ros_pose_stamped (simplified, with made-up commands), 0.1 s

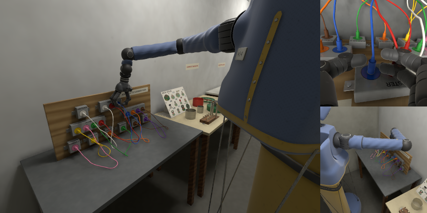R 644 -644 262, 23 2 -97, 72 67 19, 23, tips 0 -24 160, 15 22 160, -15 22 160. Base. Camera 501 461 610, -13 -94 -31, -99 13 0
pose: {position: {x: 0.6441, y: -0.6435, z: 0.2615}, orientation: {x: 0.400, y: 0.909, z: 0.058, w: 0.102}}
gripper: {position: 0.0232}
thumb: {thumb_x: 0.0000, thumb_y: -0.0238, thumb_z: 0.1595}
index: {index_x: 0.0152, index_y: 0.0219, index_z: 0.1597}
middle: {middle_x: -0.0152, middle_y: 0.0218, middle_z: 0.1599}
base: {forward: 0.0000, left: 0.0000, turn_left: 0.000}

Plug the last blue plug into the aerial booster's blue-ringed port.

pose: {position: {x: 0.6437, y: -0.6436, z: 0.2618}, orientation: {x: 0.400, y: 0.909, z: 0.058, w: 0.101}}
gripper: {position: 0.0225}
thumb: {thumb_x: 0.0000, thumb_y: -0.0228, thumb_z: 0.1585}
index: {index_x: 0.0152, index_y: 0.0219, index_z: 0.1603}
middle: {middle_x: -0.0152, middle_y: 0.0217, middle_z: 0.1606}
base: {forward: 0.0001, left: -0.0001, turn_left: 0.000}
